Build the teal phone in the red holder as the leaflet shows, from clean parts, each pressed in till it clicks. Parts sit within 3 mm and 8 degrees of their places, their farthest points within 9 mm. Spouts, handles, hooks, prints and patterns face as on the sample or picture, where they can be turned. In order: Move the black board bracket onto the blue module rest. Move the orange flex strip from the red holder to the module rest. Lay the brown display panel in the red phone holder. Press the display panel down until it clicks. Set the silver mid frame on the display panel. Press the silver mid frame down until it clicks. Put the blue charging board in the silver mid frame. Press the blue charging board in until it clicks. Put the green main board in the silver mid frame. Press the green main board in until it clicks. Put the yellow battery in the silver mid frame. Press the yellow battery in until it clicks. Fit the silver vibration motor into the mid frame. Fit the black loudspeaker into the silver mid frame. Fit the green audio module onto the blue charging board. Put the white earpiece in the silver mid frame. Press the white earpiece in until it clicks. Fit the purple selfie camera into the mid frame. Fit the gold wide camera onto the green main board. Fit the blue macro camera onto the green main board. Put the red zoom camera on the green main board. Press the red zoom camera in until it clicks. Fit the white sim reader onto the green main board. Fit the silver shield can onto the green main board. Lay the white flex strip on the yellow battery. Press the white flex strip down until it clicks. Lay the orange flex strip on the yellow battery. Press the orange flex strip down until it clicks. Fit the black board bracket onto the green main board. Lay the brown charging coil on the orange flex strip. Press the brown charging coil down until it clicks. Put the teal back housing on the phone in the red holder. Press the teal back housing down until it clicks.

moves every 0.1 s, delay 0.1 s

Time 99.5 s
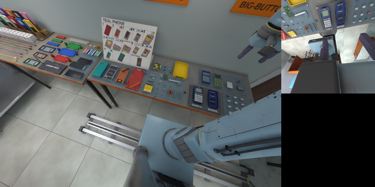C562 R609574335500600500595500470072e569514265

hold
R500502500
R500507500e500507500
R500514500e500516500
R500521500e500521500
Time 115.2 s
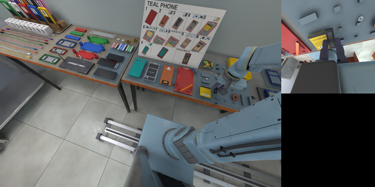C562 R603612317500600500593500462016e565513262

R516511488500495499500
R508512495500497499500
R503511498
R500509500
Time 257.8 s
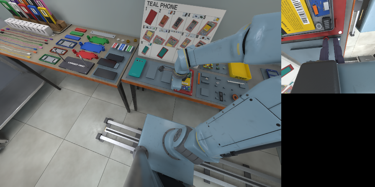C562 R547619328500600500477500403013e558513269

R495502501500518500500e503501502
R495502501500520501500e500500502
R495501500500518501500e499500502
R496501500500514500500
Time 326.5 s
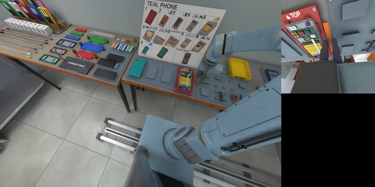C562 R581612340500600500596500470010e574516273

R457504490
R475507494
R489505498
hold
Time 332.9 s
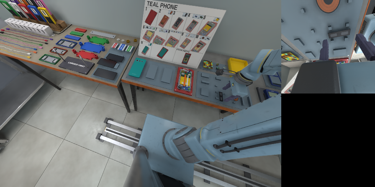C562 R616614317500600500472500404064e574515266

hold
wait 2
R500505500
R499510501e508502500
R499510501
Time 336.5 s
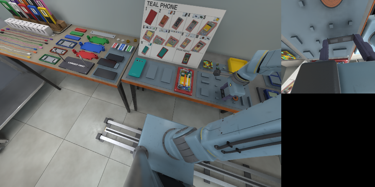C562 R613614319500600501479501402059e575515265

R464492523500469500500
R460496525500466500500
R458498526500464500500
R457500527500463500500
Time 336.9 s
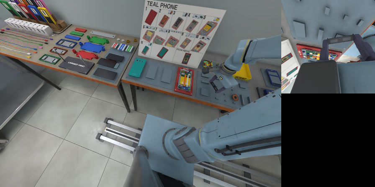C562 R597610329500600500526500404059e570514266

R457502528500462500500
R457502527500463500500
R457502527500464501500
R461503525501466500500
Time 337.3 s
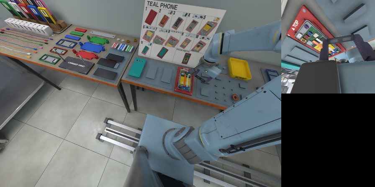C562 R578611340500600500575500433059e570515272

R466505521501471500500e509507518
R475506515500479500500
R485507510500487500500
R492504505500494501500
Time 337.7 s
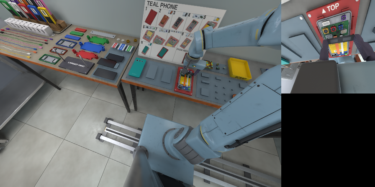C562 R564613348500600500594500467059e573518279

R497501501500498500500
hold
hold
hold
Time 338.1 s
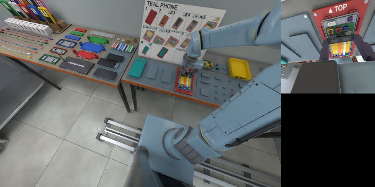C562 R563614349500600500596500471059e574519281

hold
R501500500
hold
R501500500
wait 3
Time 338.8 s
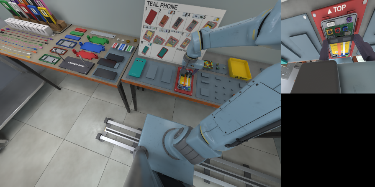C562 R563614349500600500596500470059e574519281

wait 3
R500503499
R500506499
R500506500
R500505500
hold
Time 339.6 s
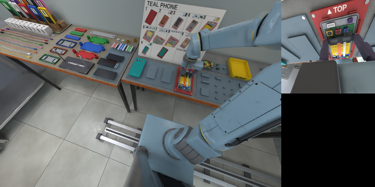C562 R563616349500600500596500470059e574519282

hold
hold
R500501500
R500502499
R500504499
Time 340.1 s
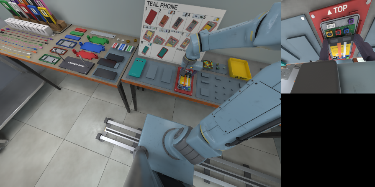C562 R563616349500600500596500470059e574519282

R500505500
R500505500500500501500
hold
hold
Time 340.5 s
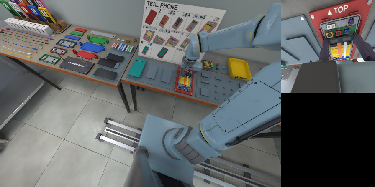C562 R563617349500600501596500471059e574519283

R500502500500500501510
R500501500500500501505
R499501500
R499500500
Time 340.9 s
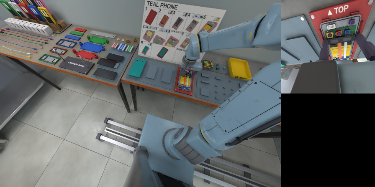C562 R563617349500600500596500471064e575519283

hold
hold
R500493501
R501486500500499500480
R508485494501497501500
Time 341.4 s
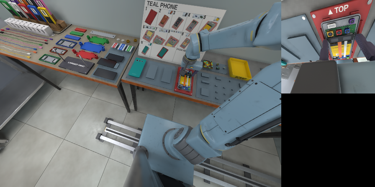C562 R563616349500600500596501471064e574519282

R518488487502494501500
R530492479503490502500
R538495473504487503500
R544498469505486503500
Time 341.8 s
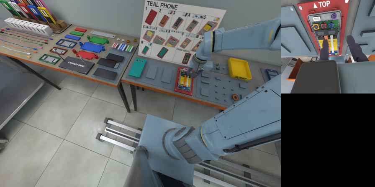C562 R573611342497600504598504482044e572516273

R545499468506485503500
R546500468506484503500
R546500467506484502500
R546501467506484501500
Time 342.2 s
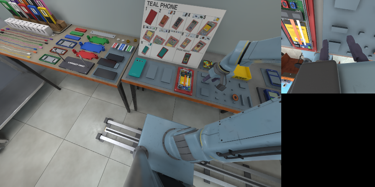C562 R593610329490599511599509505044e570514262

R546500467506484501500e515501485
R547501468507484502500
R545502468507485501500
R541503471506486500500
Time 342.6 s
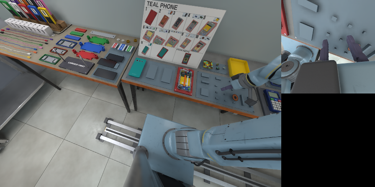C562 R614611314484597519595510530044e576514256

R536503475505488500500
R527504481504491501500
R516505488503495500500
R508503495
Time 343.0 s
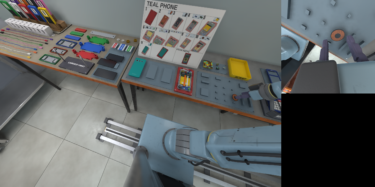C562 R627612305480595523589508545044e586517249

R502501498500499500500
hold
hold
hold
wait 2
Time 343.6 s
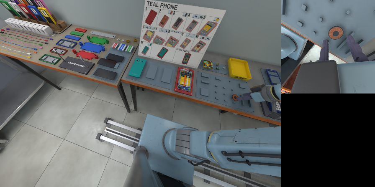C562 R629613304480595523588508546044e588518248

R499500501
hold
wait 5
R499506502
R498511504
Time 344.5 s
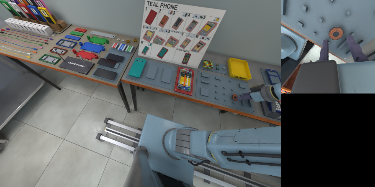C562 R628613304480595523588508546044e588518248

R498512504
R498509503
R499505501
R500502500501500499500
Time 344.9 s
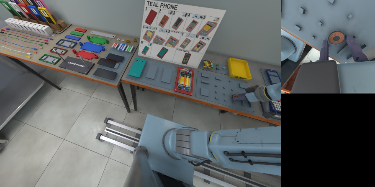C562 R627617306479595523588508546044e592519249

hold
R500500500500500500500
hold
hold
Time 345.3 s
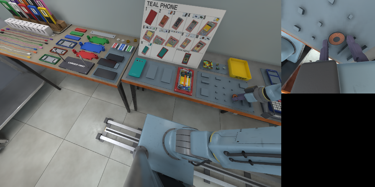C562 R628618305480595524588507546044e592519249

R499501501
R499503501
R499503501
R500502500
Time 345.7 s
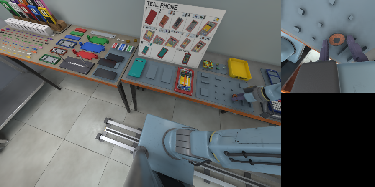C562 R627619306480595524588507546044e592519249

R500501500
hold
hold
R500500500500500500497
hold
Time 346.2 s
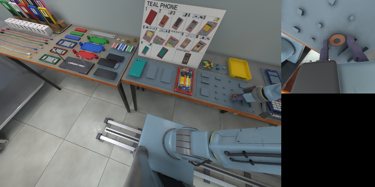C562 R627619306480595524588507546044e592519249

hold
hold
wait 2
R501493500
R499486500
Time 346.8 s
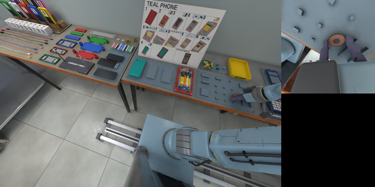C562 R627619306480595524588507546041e592519249

R490483503499500499500
R479484509498500498500
R465487516496500497500
R455493520495500496500
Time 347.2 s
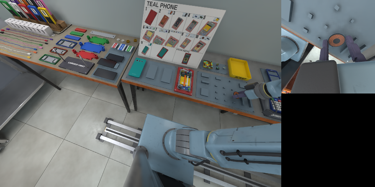C562 R623612308481596522589506546041e584516251

R449497523495499496500
R447499523495499496500
R445500524494500495500
R445500524494500495500
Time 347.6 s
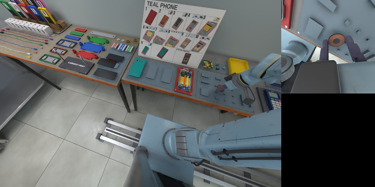C562 R601611317488598515589504546041e567513257

R446501524495499496500
R446502524495499496500
R451503522495500496500e514503511
R458504519496500497500
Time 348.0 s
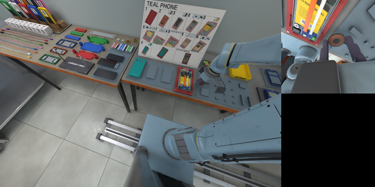C562 R577611327495600506588501547041e561512260

R469506514497500498500
R478508509498500498500
R490505505
hold
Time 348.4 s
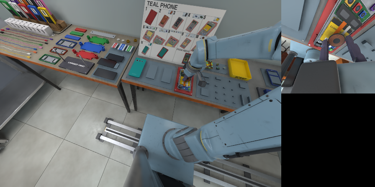C562 R562613333500600501588500547041e569514267

hold
hold
hold
hold
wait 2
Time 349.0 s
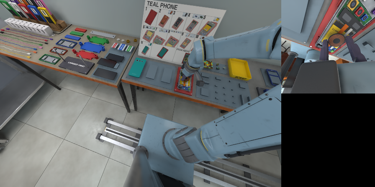C562 R562614334500600501588499547041e569514268

hold
R500503499499500500500
R500506499
R501506499499500500500
R501505499
hold
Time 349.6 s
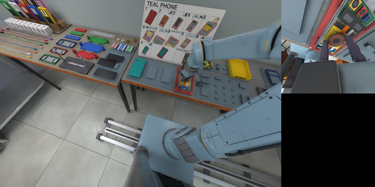C562 R562616333500600500588500547041e571515269

hold
hold
R500501499
R500502499
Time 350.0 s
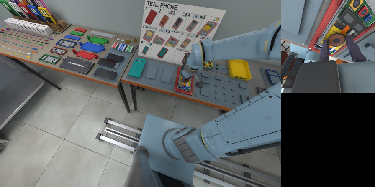C562 R562616333500600500588500547041e571515270

R500502500
hold
hold
R500500500499501500505
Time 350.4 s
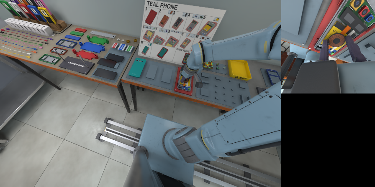C562 R562617333500600500588500547041e571515270

R499500500
R499499500500500500500
R499499499
hold
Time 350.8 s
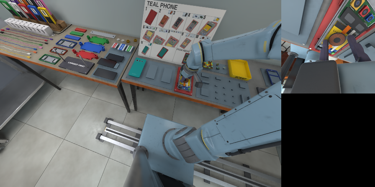C562 R561617333500600499589500546046e571515270

hold
hold
R500496500
R501493501
R507495504
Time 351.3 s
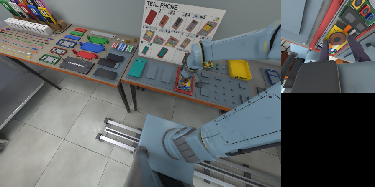C562 R561616333500600499589500546046e570515269

R514499507
R515501507500500501500
R512502506
R507503504
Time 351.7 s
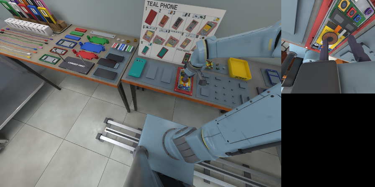C562 R566615335500600499589501546046e573516270

R502504501
R500505499
R500506500
R500505500
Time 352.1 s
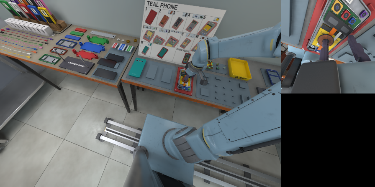C562 R568616336499600499589501546046e576516272

hold
hold
R500499500
R498492501500500500481
R489487504500503500500
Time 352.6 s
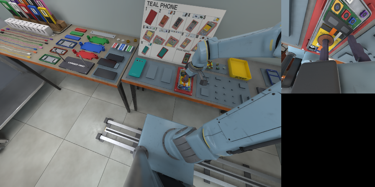C562 R568616336499600499589501546046e575516272

R479486507500508500500
R468490512500512500500e494500508
R458494516500515500500e497503516
R452498518500517500500e496505523
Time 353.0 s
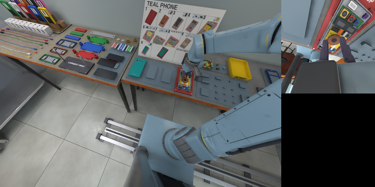C562 R559611339499600499593501536027e572516272

R448499518500519500500e493507528
R449500518500519500500e491508530
R449501519500519500500e488510532
R449501519500519500500e485511533
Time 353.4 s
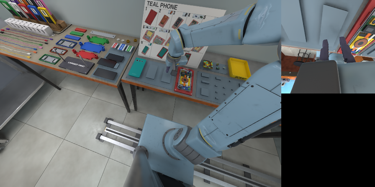C562 R540610346500600499599500513027e568519284

R449502519500519500500e482512533
R453503516500517500500e481512529
R459503514500515500500
R470504511500511500500
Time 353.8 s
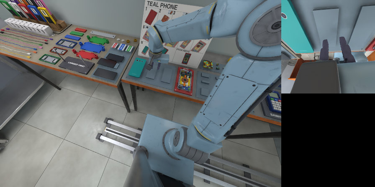C562 R515611354500600499598500482027e561524298

R482505507500507500500
R491503503
hold
hold
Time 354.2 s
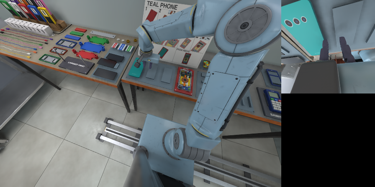C562 R506613358500600499596499470027e555527304

hold
hold
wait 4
R500504500
R501507500501500500500
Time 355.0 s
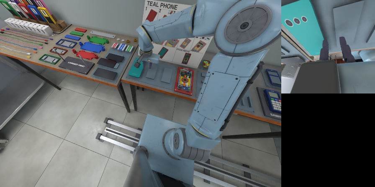C562 R506613358500600499596500471027e556527304

R501508500
R500506500
R500507500
R500507500
